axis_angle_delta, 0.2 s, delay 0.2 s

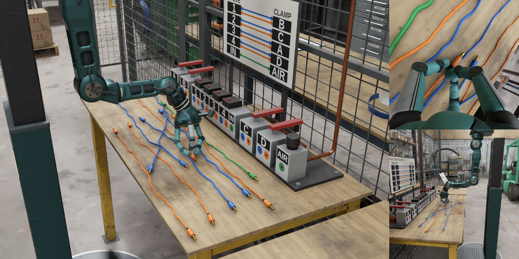R 386 -103 842, -11 -54 -84, -93 -24 28, 15, tips 0 -19 152, -10 -6 133, -14 8 151. Base. Camera -180 -1375 1605, 37 82 -44, 91 -42 -2

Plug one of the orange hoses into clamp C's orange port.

position: 0.0 0.2 -0.8; rotation: 0.82 -0.17 -0.55 0.2; gripper: 1.8; thumb: 0.0 -0.1 0.2; index: 0.1 0.1 0.1; middle: -0.3 0.2 0.2
base: 0.0 0.0 0.0
